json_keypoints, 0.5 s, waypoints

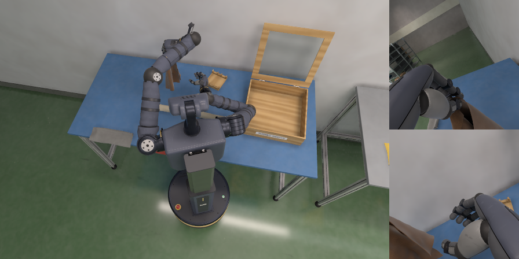R 510 -101 1136, 72 60 -34, 64 -77 1, 40, tips 15 20 124, 21 74 125, 4 75 125, -13 75 121, -27 77 109. L 603 28 1300, 29 28 -92, -21 -92 -34, 0, tips 15 -40 124, 24 -51 126, 4 -49 125, -12 -47 122, -28 -49 110. Base. Camera -489 67 2341, 46 -7 -88, -21 -98 -4
{"right": {"points": [422.9, -172.9, 1176.3, 490.8, -77.9, 1135.7, 529.0, -123.8, 1136.1], "thumb": [15.3, 19.6, 124.1], "index": [21.4, 73.8, 124.9], "middle": [3.6, 74.9, 125.4], "ring": [-12.7, 74.7, 121.5], "little": [-27.4, 76.8, 109.0]}, "left": {"points": [568.3, -5.0, 1410.3, 600.6, 19.2, 1296.8, 604.8, 37.5, 1303.7], "thumb": [15.0, -40.5, 124.2], "index": [23.6, -50.8, 125.8], "middle": [3.6, -48.5, 124.8], "ring": [-12.3, -47.3, 122.0], "little": [-27.9, -48.8, 109.6]}, "base": [0.0, 0.0, 0.000]}

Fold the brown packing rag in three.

{"right": {"points": [424.1, -170.9, 1175.2, 491.6, -75.6, 1134.6, 529.9, -121.3, 1134.8], "thumb": [15.4, 19.4, 124.1], "middle": [3.6, 74.9, 124.6], "little": [-27.4, 76.9, 109.0]}, "left": {"points": [569.2, -4.8, 1409.7, 601.3, 19.4, 1296.2, 605.5, 37.7, 1303.1], "thumb": [17.2, -58.2, 117.2], "index": [20.3, -38.7, 120.8], "middle": [4.4, -44.6, 122.7]}}
